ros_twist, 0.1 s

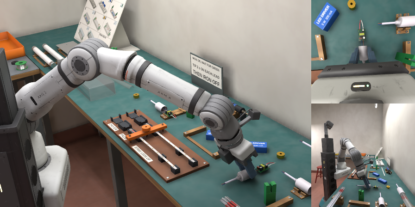R -236 -679 23, 14 -38 -91, -90 -44 5, 26. Base. Camera -1293 -430 761, 90 -1 -43, -5 -100 -8

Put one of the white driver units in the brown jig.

twist: {linear: {x: -0.002, y: 0.000, z: 0.141}, angular: {x: 0.00, y: 0.00, z: 0.04}}
gripper: {position: 0.000}
cmd_vel: {linear: {x: 0.000, y: 0.000}, angular: {z: 0.00}}
